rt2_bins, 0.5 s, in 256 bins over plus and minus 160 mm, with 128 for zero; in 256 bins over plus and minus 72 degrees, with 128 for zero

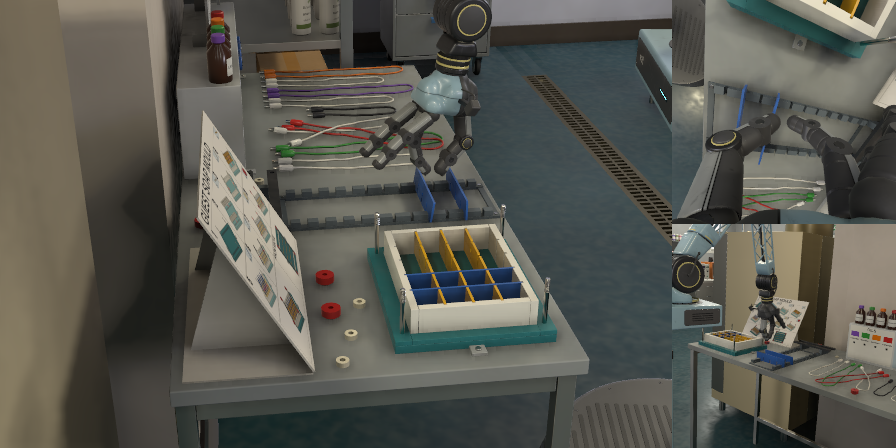R 559 93 1002, 15 6 -99, 89 43 16, 8, tips 0 -17 176, 30 124 157, 0 14 178, -30 124 157. Base. Camera 571 1829 1736, 9 -89 -44, -100 -9 -2

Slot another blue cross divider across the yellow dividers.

0 135 95 105 129 129 108 242 128 128 128 128 128 128 128 128 128 128 128 128 128 128 128
